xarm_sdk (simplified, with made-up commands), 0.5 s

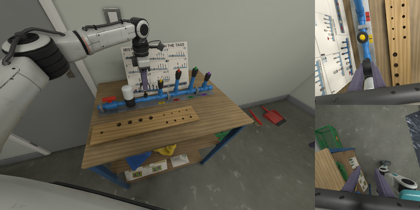R 320 -384 193, 1 0 -100, -100 7 -1, 45. L 597 175 129, 0 0 -100, -90 -44 0, 23. Base. Head 11 46. Camera 149 16 471, 68 13 -72, 19 -98 0
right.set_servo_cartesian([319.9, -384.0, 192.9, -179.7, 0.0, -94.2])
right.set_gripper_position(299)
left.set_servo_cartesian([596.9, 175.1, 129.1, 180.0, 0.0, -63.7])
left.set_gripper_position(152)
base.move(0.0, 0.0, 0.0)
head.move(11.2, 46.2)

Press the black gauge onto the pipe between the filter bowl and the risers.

right.set_servo_cartesian([319.8, -384.1, 192.9, -179.7, 0.0, -94.2])
left.set_servo_cartesian([597.0, 175.2, 118.0, 180.0, 0.0, -63.7])
left.set_gripper_position(0)
base.move(-0.1, 0.0, 0.0)
